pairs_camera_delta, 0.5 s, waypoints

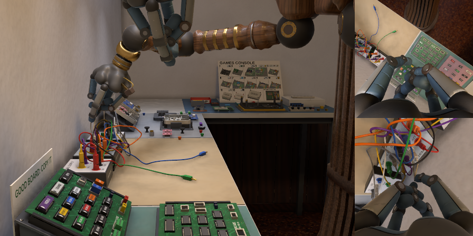R -271 -11 1328, -50 84 21, -86 -51 0, 0, tips 0 21 147, 19 -4 182, 0 -25 104, 1 0 171. L -13 -127 800, 21 86 47, 97 -11 -22, 0, tips 0 -20 149, 20 0 179, 0 24 107, -20 0 179. Base. Camera 383, 0 -98 -18

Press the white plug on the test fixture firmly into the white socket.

R: position x=-1 y=-2 z=+2 rotation rx=+0.0 ry=+0.1 rz=+0.0 thumb thumb_x=+0 thumb_y=+5 thumb_z=-7 index index_x=-14 index_y=+4 index_z=-7 middle middle_x=+0 middle_y=-1 middle_z=+6 ring ring_x=+0 ring_y=+0 ring_z=+0 | L: position x=+0 y=+0 z=+0 thumb thumb_x=+0 thumb_y=-6 thumb_z=-6 index index_x=+0 index_y=+0 index_z=+0 middle middle_x=+0 middle_y=+2 middle_z=+7 ring ring_x=+0 ring_y=+0 ring_z=-1 | base forward=+0 left=+0 turn_left=+0.0
